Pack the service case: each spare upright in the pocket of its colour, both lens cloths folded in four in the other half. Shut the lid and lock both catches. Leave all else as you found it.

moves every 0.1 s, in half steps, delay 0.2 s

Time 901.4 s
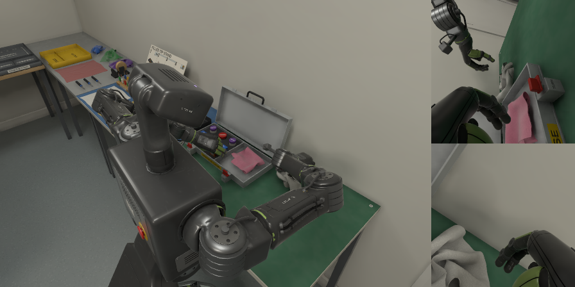C538 R586707466521597516578474557036t515522625i524572625m507572625r490540566l479539559e569636373 L501706497546579541419519555036t515479624i523428626m506428626r490460566l478461559e397631484

L523494502494506508500
L535496501491508513500
L542496503488508518500
Re497502503 L547496506487510520500e560500531
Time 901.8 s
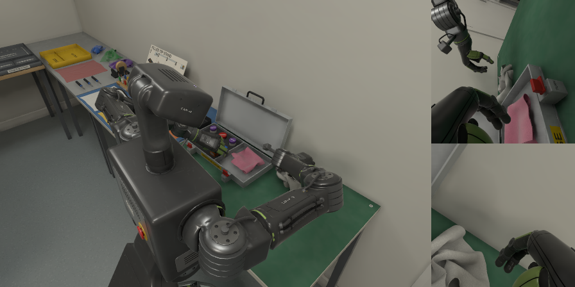C538 R585706466521597516578474557036t515522625i524572625m507572625r490540566l479539559e569636373 L504706497545582537420518557036t515479624i523428626m506428626r490460566l478461559e400630486

L551496505486512518500
L551496503484512519500
L553492504486510518500
L552494502486512518500
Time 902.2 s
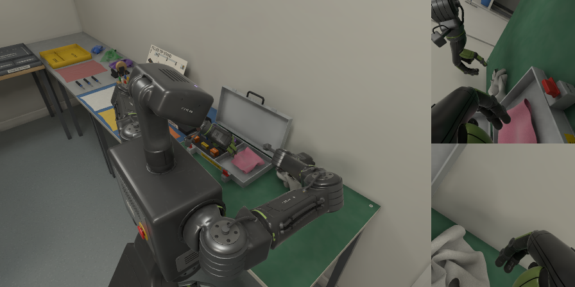C538 R586707466521597516578474557036t515522625i524572625m507572625r490540566l479539559e569636373 L514707498535590525423513562036t515479624i523428626m506428626r490460566l478461559e412630493

L552496502486512518500
L553504504486512518500
L557510503486512516500
L561518502483512515500
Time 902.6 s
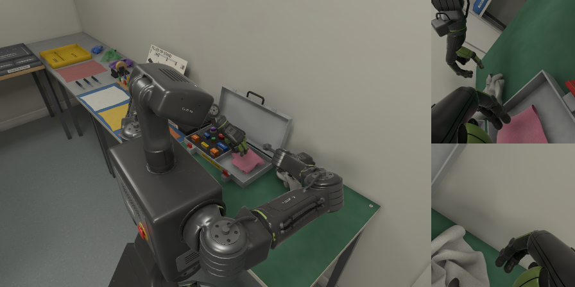C538 R586707466521597516578474557036t515522625i524572625m507572625r490540566l479539559e569636373 L525707499524596512427510568036t515479624i523428626m506428626r490460566l478461559e429630497

L563524501482510511500
L558526499484510511500
L548522499486508510500
L535516499490506507500e570542476
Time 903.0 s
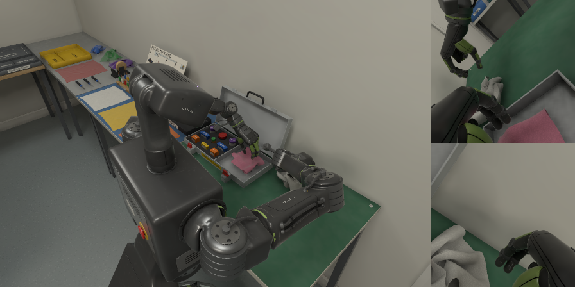C538 R586707466521597516578474557036t515522625i524572625m507572625r490540566l479539559e569636373 L538712499514599497432512572036t515479624i523428626m506428626r490460566l478461559e450635498

L524512497493504504500e550536478
hold
hold
L499496498
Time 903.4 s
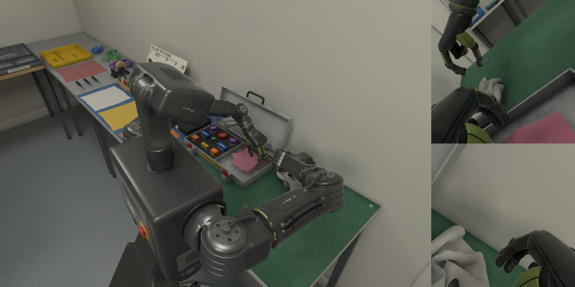C538 R586706466521597516578474557036t515522625i524572625m507572625r490540566l479539559e569635373 L545716499509599489435514574036t515479624i523428626m506428626r490460566l478461559e464643494

hold
hold
Lt500506501i500495500m500494500
L499500498
L499504498t500504500
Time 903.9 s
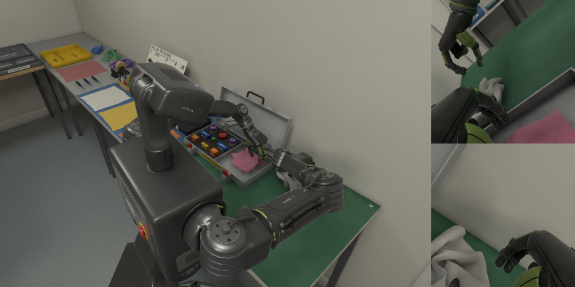C538 R586706466521597516578474557036t515522625i524572625m507572625r490540566l479539559e569636373 L545715499509599490435514574036t515479624i523428626m506428626r490460566l478461559e465643493

L499506498e509518493
L501508498e508520492
L501508498
L501508498
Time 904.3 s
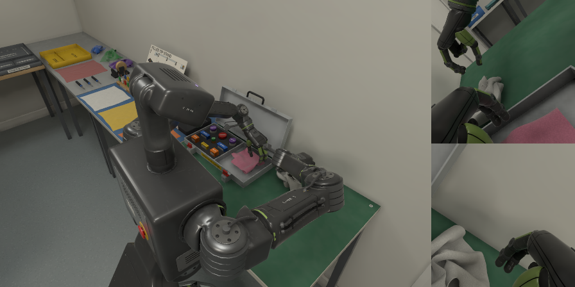C538 R586706466521597516578474557036t515522625i524572625m507572625r490540566l479539559e569636373 L545716499509599490435514574046t515484625i523423626m506422626r490460566l478461559e466644493

L501508498
L499508496
L499508498
L499508498
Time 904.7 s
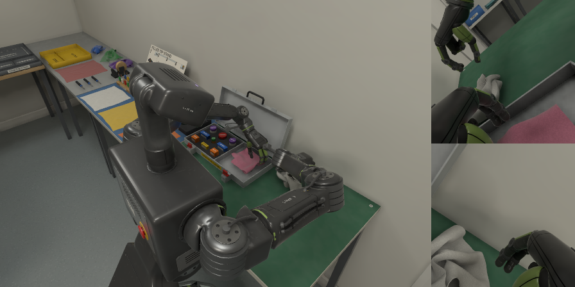C538 R586707466521597516578474557036t515522625i524572625m507572625r490540566l479539559e569636373 L546719499509599490435514574047t515484624i523423626m506422626r490460566l478461559e467647492

L501508496502500501500
L501508498505500503500
L499508498505500503500
L498508499505500503500
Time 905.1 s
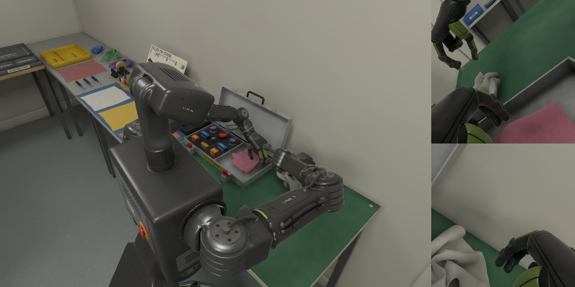C538 R586707466521597516578474557036t515522625i524572625m507572625r490540566l479539559e569636373 L546722500509599490435513574047t515484624i523423626m506422626r490460566l478461559e468648491

L497508497505500505500
L499506496
L499504496503500503500
L499504496503500503500
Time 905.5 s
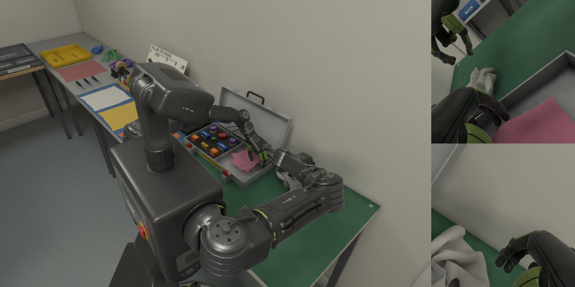C538 R586706466521597516578474557036t515522625i524572625m507572625r490540566l479539559e569636373 L546724500506600493434509575047t515484624i523423626m506422626r490460566l478461559e469649490

L499502496
L499502496502500501500
hold
L499496496500500500500
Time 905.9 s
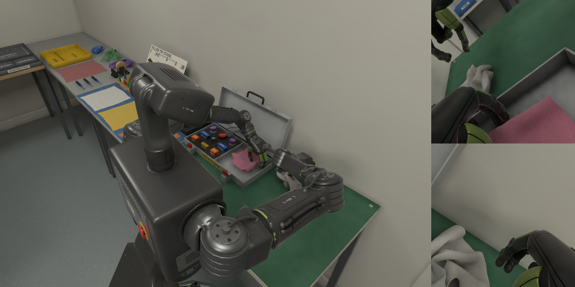C538 R586706466521597516578474557036t515522625i524572625m507572625r490540566l479539559e569636373 L546725500504600495434506575047t515484624i523423626m506422626r490460566l478461559e470649490

hold
hold
hold
Lt500501501
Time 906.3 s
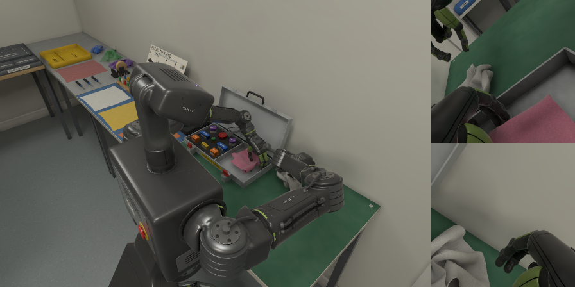C538 R586707466521597516578474557036t515522625i524572625m507572625r490540566l479539559e569636373 L546725500503600496434506575046t515484624i523423626m506422626r490460566l478461559e470649490

hold
Lt500494500i500506499m500506499
L498498499i500506500m500506500
L498498499502500499500t500494500i500505500m500505500
L497498497502500501500t500495500i500505500m500505500
L497498497t500495500i500506500m500505500
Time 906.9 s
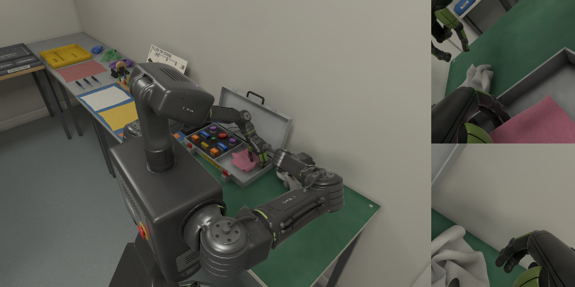C538 R586706466521597516578474557036t515522625i524572625m507572625r490540566l479539559e569636373 L546725500503600496434506575039t515481625i523427625m506427625r490460566l478461559e470649490

L498500499t500494500i500505500m500505500
L498500499502500501500t500494500i500505500m500505500
Lt500493500i500505500m500505500
L499498496502500501500t500493499i500505500m500505500
